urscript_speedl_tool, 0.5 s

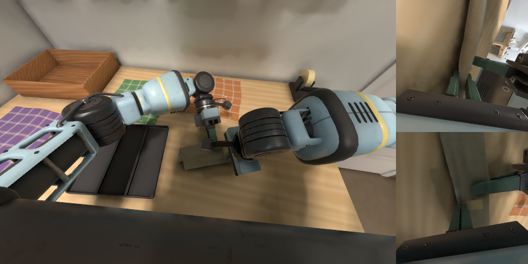R 99 401 183, -5 97 23, -20 -24 95, 2. L 54 409 224, 21 55 -81, 14 -83 -53, 15. Base. Head 5 55. Camera 431, 0 82 57, 100 0 0

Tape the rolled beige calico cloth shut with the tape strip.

speedl(in_tool([-0.001, 0.000, 0.003, -0.01, 0.00, 0.00]), a=5) # right
rq_move(255) # right
speedl(in_tool([0.000, 0.000, 0.000, 0.00, 0.00, 0.00]), a=5) # left
rq_move(229) # left
set_base([0.000, 0.000, 0.000])
set_head([0.00, 0.00])
